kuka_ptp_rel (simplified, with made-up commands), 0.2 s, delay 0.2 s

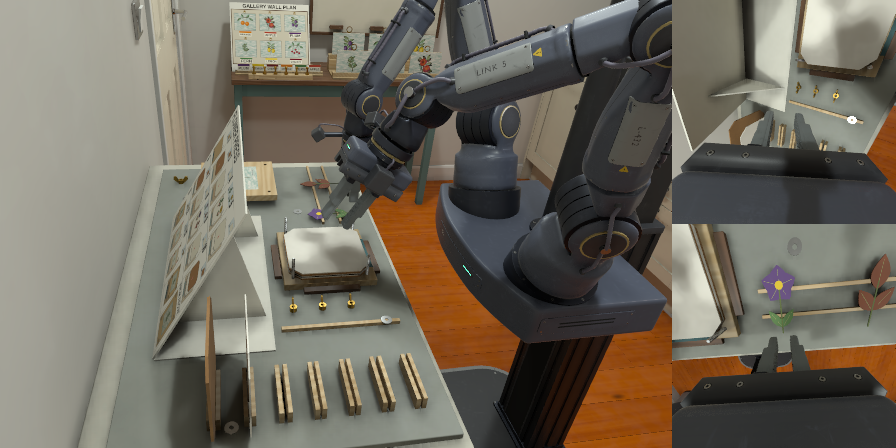R joints -24 24 -25 126 -19 34 18, 355 -204 70, 0 0 -100, -2 -100 0, 17. L joints -14 14 12 118 -55 40 -29, 462 115 213, 52 -1 -86, -86 1 -52, 30. Torso joints 533. Base. Camera 635 825 656, -20 -82 -53, -98 19 7

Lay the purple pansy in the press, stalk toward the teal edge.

L: PTP_REL {A1 6.10, A2 6.07, A3 0.10, A4 -13.50, A5 7.40, A6 9.95, A7 -14.42}
